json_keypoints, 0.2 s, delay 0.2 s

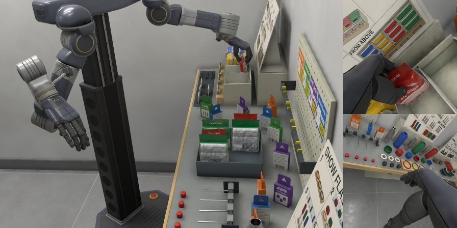R 291 -444 1108, 0 -1 -100, 100 0 0, 96, tips 15 -12 123, 21 106 124, 4 106 125, -13 107 122, -28 104 102. L 232 645 961, 10 6 -99, -92 -37 -11, 8, tips 16 -37 123, 21 -60 125, 4 -59 124, -12 -56 122, -28 -57 109. Base. Camera 1200 -979 1708, -60 64 -48, 76 64 -9
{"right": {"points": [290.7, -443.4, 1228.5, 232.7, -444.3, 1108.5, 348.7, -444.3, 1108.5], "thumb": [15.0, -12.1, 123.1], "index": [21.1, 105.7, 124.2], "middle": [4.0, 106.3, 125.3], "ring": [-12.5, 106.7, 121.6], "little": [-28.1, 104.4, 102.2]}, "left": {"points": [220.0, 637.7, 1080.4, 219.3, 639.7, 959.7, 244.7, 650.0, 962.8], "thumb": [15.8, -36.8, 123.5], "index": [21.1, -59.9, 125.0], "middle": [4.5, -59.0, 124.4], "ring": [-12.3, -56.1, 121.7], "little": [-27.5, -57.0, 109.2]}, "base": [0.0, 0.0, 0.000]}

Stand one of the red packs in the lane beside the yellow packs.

{"right": {"points": [290.7, -443.6, 1228.6, 232.7, -444.6, 1108.6, 348.7, -444.6, 1108.6], "thumb": [14.9, -12.0, 123.1]}, "left": {"points": [220.5, 636.7, 1063.6, 220.4, 639.9, 942.9, 244.9, 649.8, 946.1], "thumb": [14.8, -34.8, 123.5], "index": [21.1, -60.9, 125.0], "middle": [4.5, -62.0, 124.6], "ring": [-12.4, -61.2, 121.8], "little": [-27.5, -64.0, 109.3]}, "base": [0.1, -0.1, 0.000]}
